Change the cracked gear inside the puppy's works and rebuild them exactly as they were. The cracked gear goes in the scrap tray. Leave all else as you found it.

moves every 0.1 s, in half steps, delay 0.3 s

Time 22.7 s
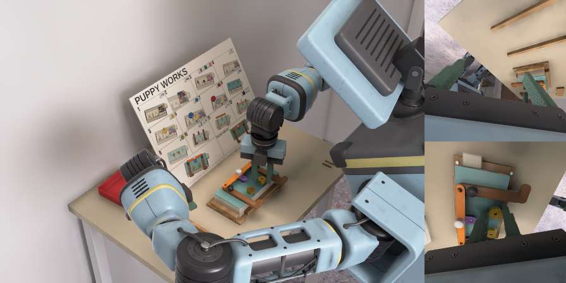C539 R529755521500600500596500472026e584700575 L487743469550586508484500599110e494690396

R500500500
hold
R500500500500494500500
R500500500500456500500
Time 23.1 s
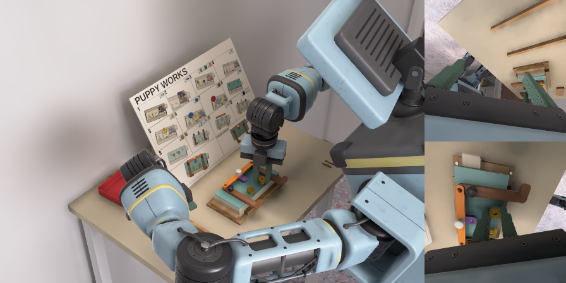C539 R529755521500600500596500471020e584700575 L487743469550586508484500599110e494690396

R500500500498416499500
R500500500498398499500e500496500
R500500500498394499500
R500500500499394502500
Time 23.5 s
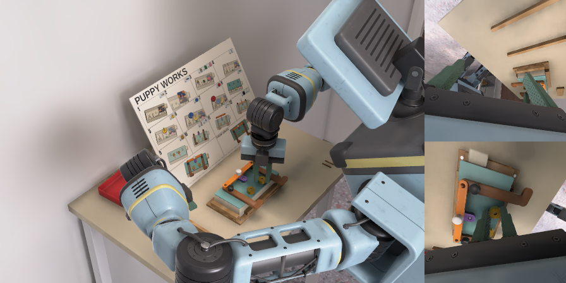C539 R529755521500600500600500493019e584700575 L487743469550586508484500599110e494690396

R500500500497394501500
R500500500498394499500e500498500
R500500500500394500500
R500500500500394500500
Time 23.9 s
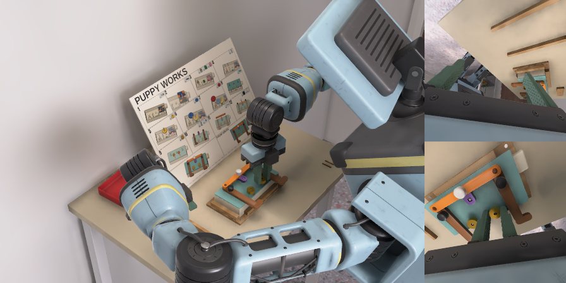C539 R529755521500600500576500565019e584700575 L487743469550586508484500599110e494690396

R500500500498394499500
R500500500498394499500e500496500
R498500499497392501500
R498500499497392501500
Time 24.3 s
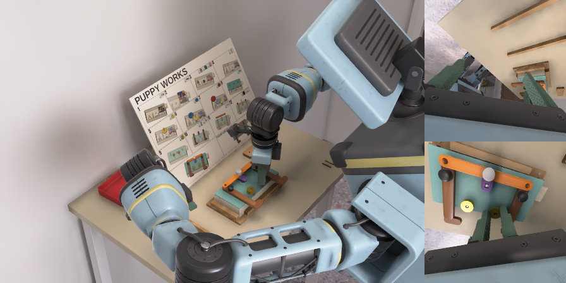C539 R529755521500600500509500600019e584701575 L487743469550586508484500599110e494690396

R500500500498394499500
R500500500500394500500e500496500
R500500500500394500500
R500500500498394499500
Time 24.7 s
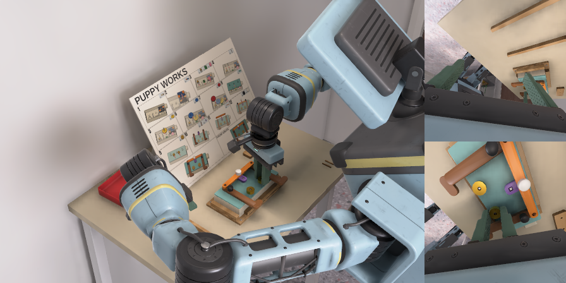C539 R528754521500600500435500576019e584701575 L487743469550586508484500599110e494690396

R500500500498394499500
R500500500498394499500e500498500
R500500500498394499500
R500500500498394499500
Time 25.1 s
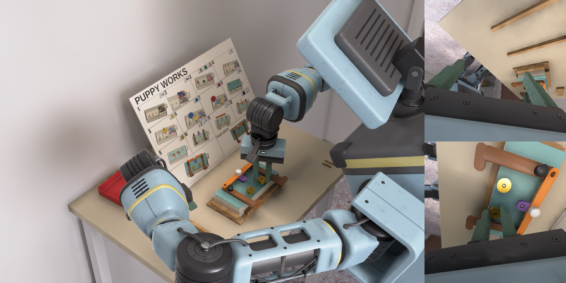C539 R528754521500600500400500508019e584701575 L487743469550586508484500599110e494690396

R500500500497392501500e503498504
R500500500499394502500
R500500500499394502500
R500500500498394499500
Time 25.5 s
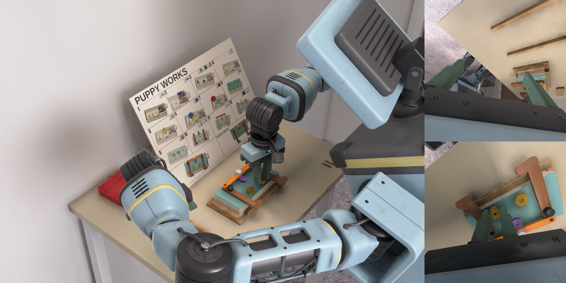C539 R528754521500600500424500435019e584701575 L487743469550586508484500599110e494690396

R500500500498394499500e500498500
R500500500497392501500
R500500500499400502500
R500500500500438500500
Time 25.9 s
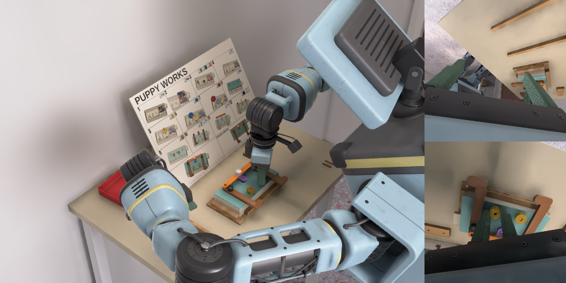C539 R528754521500600500492500400019e584701575 L487743469550586508484500599110e494690396

R500500500500476500500
hold
hold
R500500500500502500510
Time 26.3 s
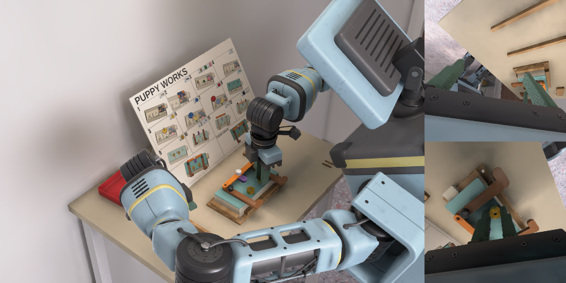C539 R528754521500600500547500412019e584701575 L487743469550586508484500599110e494690396

R500500500500502500507
hold
hold
R500500500500506500500
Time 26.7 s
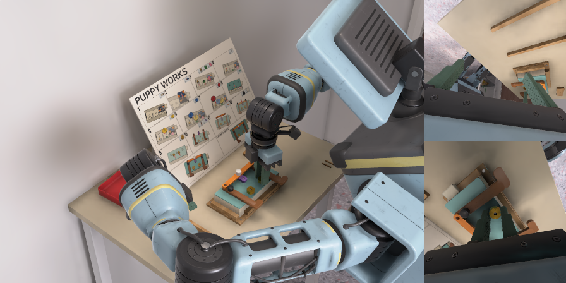C539 R528754521500600500547500412028e584701575 L487743469550586508484500599110e494690396

R500498500500542500500e500494500
R500496500500582500500
R500496500500602500500
R500498500500606500500e500496500
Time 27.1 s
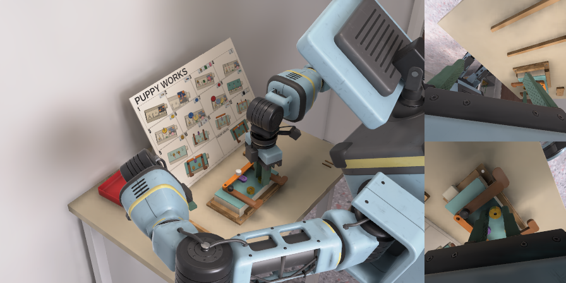C539 R528754521500600500542500409026e584701575 L487743469550586508484500599110e494690396

R500496500500606500500
R500496500501606498500
R503498499501606498500e500498500
R500500500502606501500
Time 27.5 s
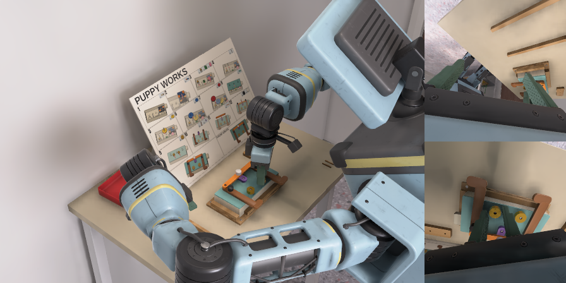C539 R528754521500600500480500402026e584700575 L487743469550586508484500599110e494690396

R500500500502606501500
R500500500501606498500e500496500
R500502500501606498500
R500502500502608501500
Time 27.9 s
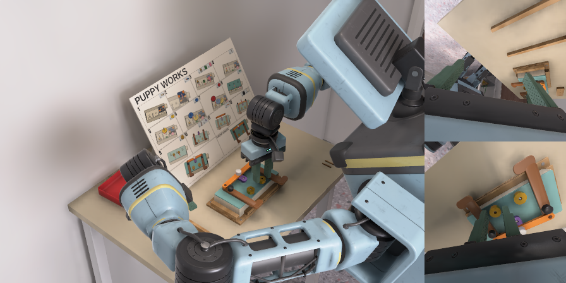C539 R528753521500600500411500454026e584700575 L487743469550586508484500599110e494690396

R500504500502606501500e500500500
R500504500500606500500
R500504500500608500500
R500504500500598500500e500500500
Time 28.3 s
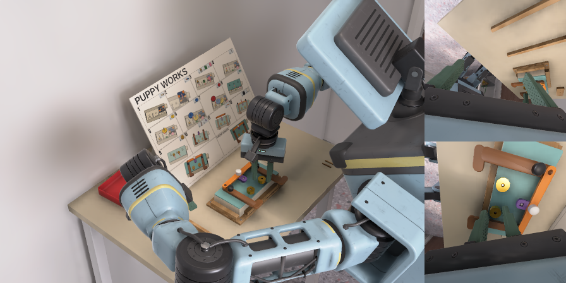C539 R528754521500600500405500530026e584700575 L487743469550586508484500599110e494690396

R500502500500562500500
R500500500500524500500
hold
R500500500500500500484
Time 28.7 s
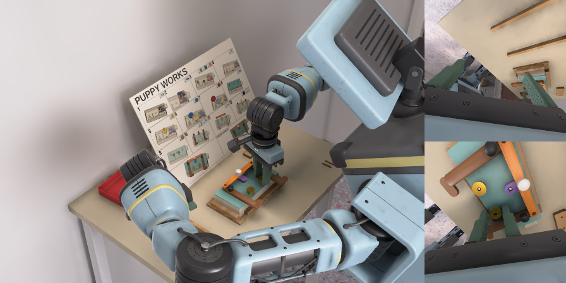C539 R528754521500600500449500586026e584700575 L487743469550586508484500599110e494690396

hold
hold
hold
R500500500500492500500
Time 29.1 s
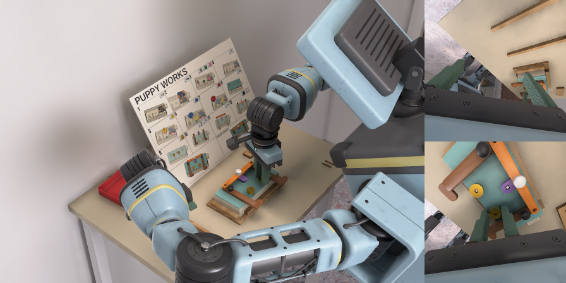C539 R528754521500600500453500588020e584700575 L487743469550586508484500599110e494690396

R500500500500456500500
R500500500500416500500
R500500500500398500500e500498500
R500500500498394499500
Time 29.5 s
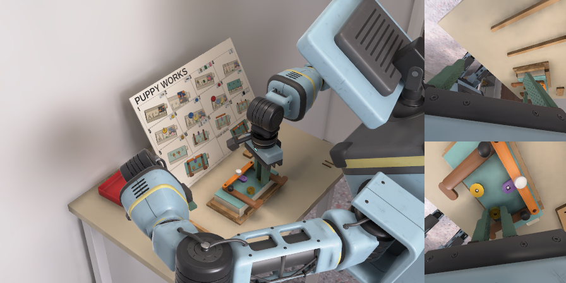C539 R528754521500600500448500585019e584700575 L487743469550586508484500599110e494690396

R500500500498394499500
R500500500500394500500e500498500
R500500500500392500500
R500500500498392499500
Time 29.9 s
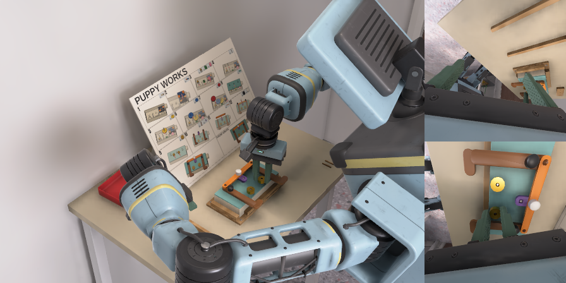C539 R528754521500600500407500537019e584700575 L487743469550586508484500599110e494690396

R500500500498394499500
R500500500500394500500e500496500
R500500500500394500500
R500500500498392499500
